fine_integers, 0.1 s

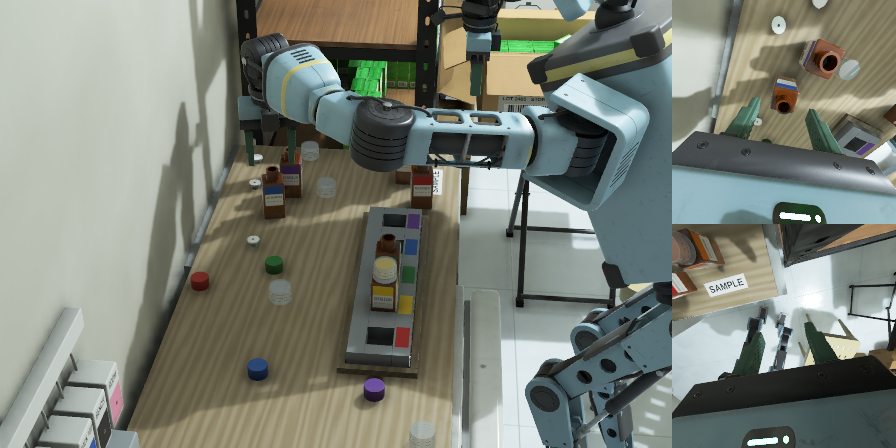R 398 -4 180, -1 0 -100, 50 -86 0, 56. L 592 425 138, -1 1 -100, -73 -68 0, 65. Base. Camera -519 1704 1102, 50 -67 -55, -80 -59 -1
39795,-413,18004,30328,8172,-89,5615,59155,42462,13841,-28788,12470,131,6451,0,0,0

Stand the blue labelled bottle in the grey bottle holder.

39807,-380,17998,30319,8169,-88,5615,58927,42550,11380,-28883,12265,115,6451,-7,9,1
